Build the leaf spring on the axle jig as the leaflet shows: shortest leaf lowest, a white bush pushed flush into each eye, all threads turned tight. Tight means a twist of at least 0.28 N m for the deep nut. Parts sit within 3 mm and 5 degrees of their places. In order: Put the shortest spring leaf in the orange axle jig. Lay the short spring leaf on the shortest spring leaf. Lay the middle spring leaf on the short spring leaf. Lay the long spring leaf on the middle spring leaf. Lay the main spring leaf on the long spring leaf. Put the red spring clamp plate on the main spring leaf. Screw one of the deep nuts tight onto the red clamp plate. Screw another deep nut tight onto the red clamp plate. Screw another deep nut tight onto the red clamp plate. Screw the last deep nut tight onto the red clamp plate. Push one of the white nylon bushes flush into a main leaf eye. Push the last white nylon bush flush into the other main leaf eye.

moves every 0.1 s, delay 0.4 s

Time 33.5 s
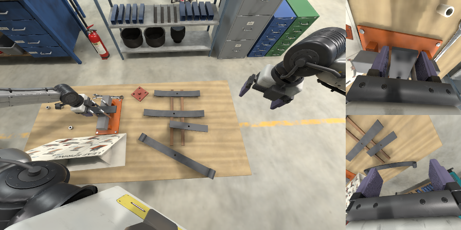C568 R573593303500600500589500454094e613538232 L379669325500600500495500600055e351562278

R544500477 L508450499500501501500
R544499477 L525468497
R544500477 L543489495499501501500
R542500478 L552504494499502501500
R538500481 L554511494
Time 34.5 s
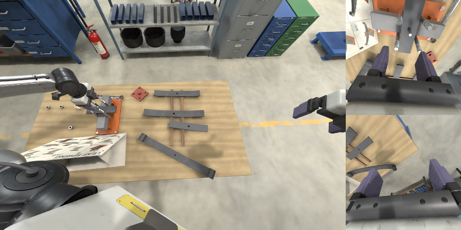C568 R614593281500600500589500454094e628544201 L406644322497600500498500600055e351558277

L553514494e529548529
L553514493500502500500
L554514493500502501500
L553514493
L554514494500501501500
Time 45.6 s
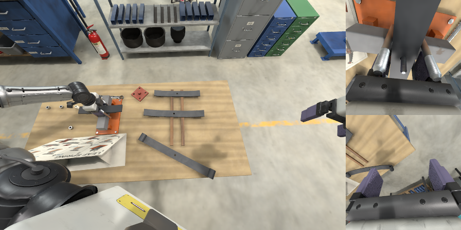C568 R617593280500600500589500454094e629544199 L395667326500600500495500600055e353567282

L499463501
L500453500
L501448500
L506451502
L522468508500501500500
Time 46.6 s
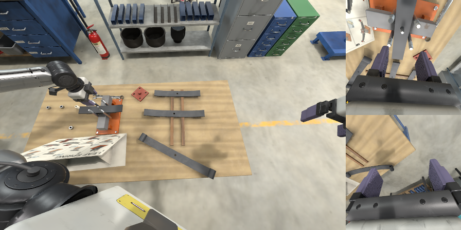C568 R617593280500600500589500454094e629544199 L403638329500600500496500600055e351556277

L548518518
L548518518500501499500
L549517517e537537528
L548517517e540534526
L548516518501501500500e542531524
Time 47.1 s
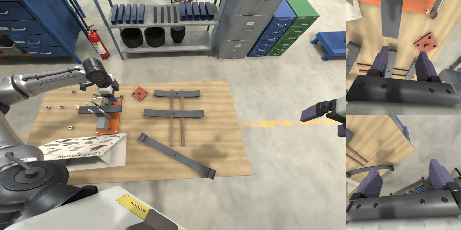C568 R617593280500600500589500454094e629544199 L429646339500600500497500600055e363584293

L548517517e544530521
L548517517e546525520
L548518517e548523518
L548517518500501500500
L548517517
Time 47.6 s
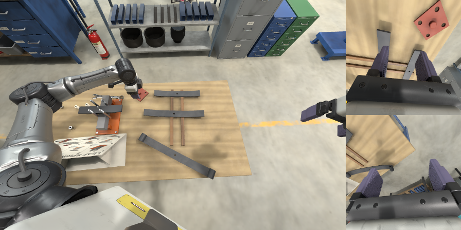C568 R617593280500600500589500454094e629544199 L452654347500600500498500600055e379599304

L548516518501501500500
L548517518
L548517517
L547517517501501500500
L545517517
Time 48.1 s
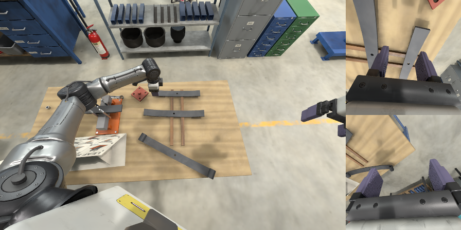C568 R617593280500600500589500454094e629544199 L478663356500600499499501600055e405611314

L540518515
L528517510
L515515506
L504509504
L501504502
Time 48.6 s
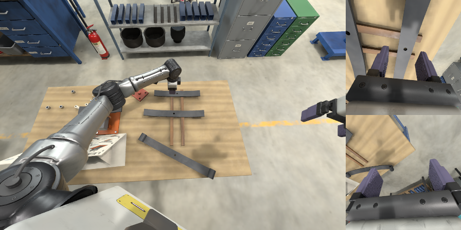C568 R617593280500600500589500454094e629544199 L502672365500600500501500600055e435614317

hold
hold
L499507499499501500500
L499515499
L500523499
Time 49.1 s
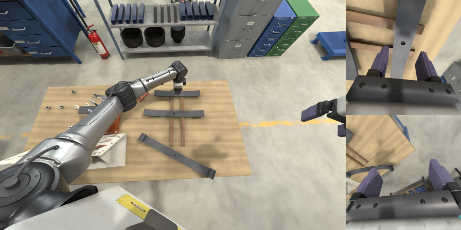C568 R617593280500600500589500454094e629544199 L509677368500600500500500600055e447615316

L500525499
L500518500
L500510500
L499508501
L500510500
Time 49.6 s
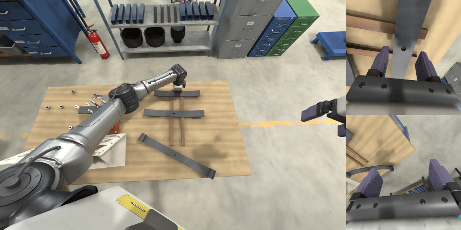C568 R617593280500600500589500454094e629544199 L508684367500600499501501600055e450616315

L500508499
hold
L499500501
hold
L501500500500500500460
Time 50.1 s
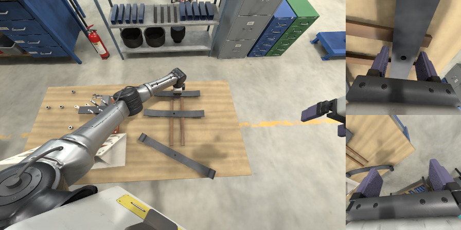C568 R617593280500600500589500454094e629544199 L508691367500600499501501600055e454618313

L500500500500500500460
L500500500500500500460
L500500500500500500460
L500500500500500500490
L500500500500500500490
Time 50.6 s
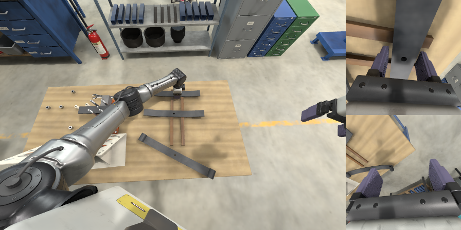C568 R617593280500600500589500454094e629544199 L508691367500600500501500600055e454618312

L500498500500500500490
L498490499
L495480498
L484470497
L473464494e448494509
L463464489500499499500e441493507
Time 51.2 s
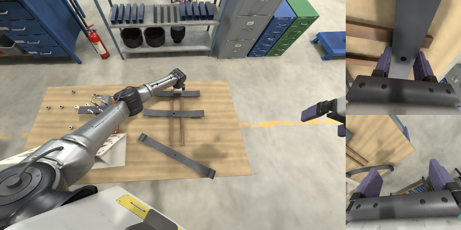C568 R617593280500600500589500454094e629544199 L508691367500600500501500600045e454618313

L459466486e441492503
L458469485500499500500e444492499
L458469485e447489497
L457470485e449487495
L457469486500499500500e451484493
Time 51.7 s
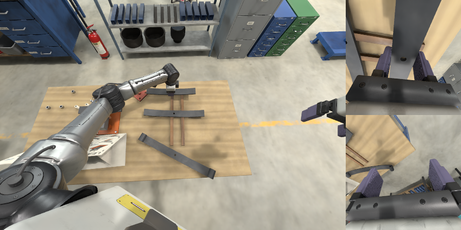C568 R617593280500600500589500454094e629544199 L496677363500600500500500600045e433617316

L456470486e452482491
L456471485e453480489
L455472485499499500500e453478486
L455472485e454475484
L455473485500499500500e456473482
